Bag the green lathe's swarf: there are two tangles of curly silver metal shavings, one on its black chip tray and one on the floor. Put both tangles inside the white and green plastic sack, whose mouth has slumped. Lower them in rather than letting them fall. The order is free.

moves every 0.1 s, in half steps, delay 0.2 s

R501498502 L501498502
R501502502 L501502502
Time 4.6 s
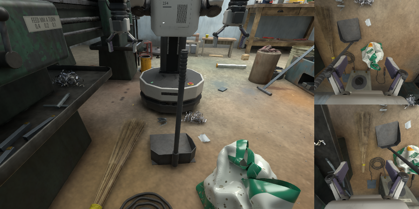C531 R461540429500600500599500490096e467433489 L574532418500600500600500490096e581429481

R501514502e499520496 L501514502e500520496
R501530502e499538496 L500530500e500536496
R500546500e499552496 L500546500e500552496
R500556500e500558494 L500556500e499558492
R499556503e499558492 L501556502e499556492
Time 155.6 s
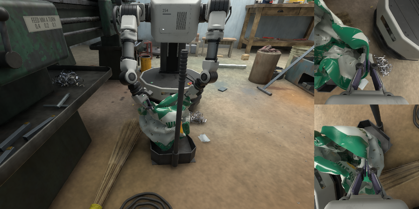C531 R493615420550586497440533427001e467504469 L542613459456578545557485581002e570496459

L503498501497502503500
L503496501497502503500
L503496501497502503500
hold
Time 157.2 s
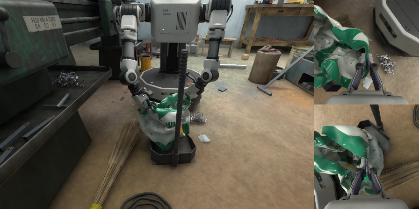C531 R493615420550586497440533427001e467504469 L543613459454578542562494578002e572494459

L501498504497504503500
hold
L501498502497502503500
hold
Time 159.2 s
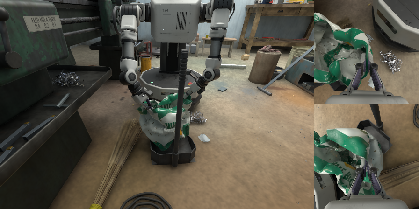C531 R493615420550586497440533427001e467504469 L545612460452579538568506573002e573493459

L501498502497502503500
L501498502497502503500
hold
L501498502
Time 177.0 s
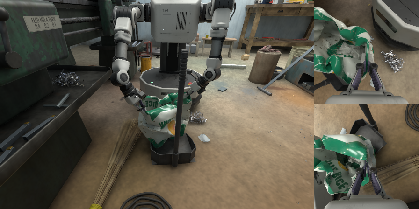C531 R485614415550586497440533427001e462508469 L545612460451579537569509572001e574492458

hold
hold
L501498502500500500539
hold
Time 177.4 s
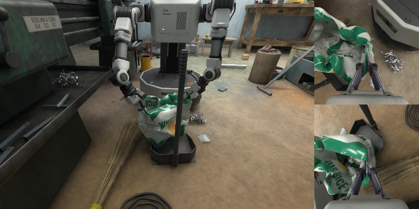C531 R485614415550586497440533427001e462508469 L545612460451579537569509572001e574492458

hold
hold
hold
hold
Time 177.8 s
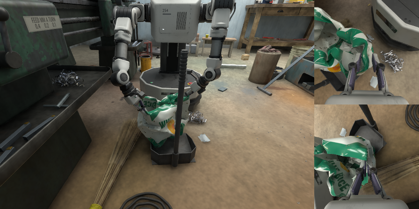C531 R485614415550586497440533427001e462508469 L545612460451579538569509572040e574492458

hold
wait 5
L510484492
L520468486
L538458482497496499500
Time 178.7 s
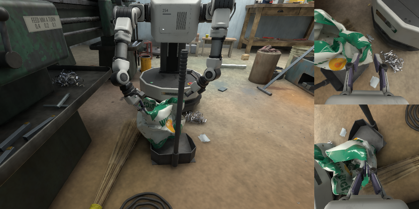C531 R485614415550586497440533427001e462508469 L545611460451578538569509572040e575492458

L551462488496492495500
L571476497495484491500
L585492511494478489500
L591516528493472488500
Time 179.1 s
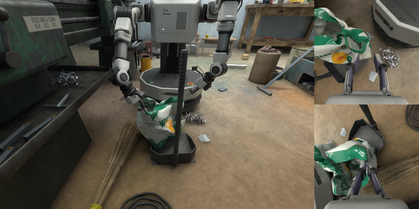C531 R485614415550586497440533427001e462508469 L555604457451581533565509575040e583484458

L584536542494468485500
L566558557496468484500
L549574569496468484500
L539582575498470484500
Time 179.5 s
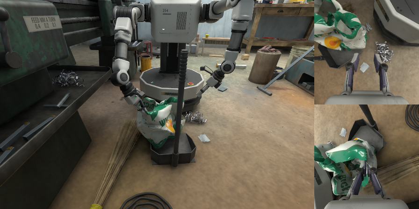C531 R485614415550586497440532427001e462508469 L570610464452585520550508586040e600485458

L532582576498472484500
L524580570499474485500
L517578562498478488500
L507572547498482490500
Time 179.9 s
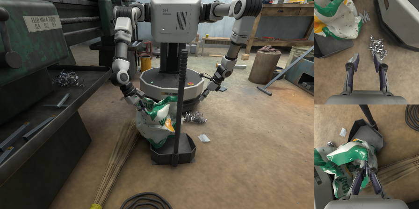C531 R485614415550586497440532427001e462508469 L577626478457590511533504594040e603500457

L499566537499488492500
L491564529500490494500
L486564526500492496500
L485564523499492498500
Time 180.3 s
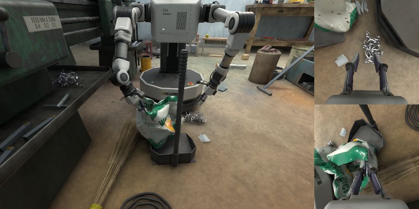C531 R485614415550586497440532427001e462508469 L577639485461592507524503597040e599515457

L484562521499494498500
L486554520499494498500
L489544517499494498500
L493526511499496498500
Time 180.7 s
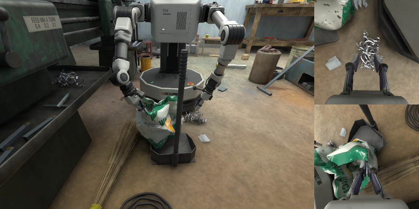C531 R485614415550586497440532427001e462508469 L574652489462592505520503598040e593528460

hold
hold
hold
hold
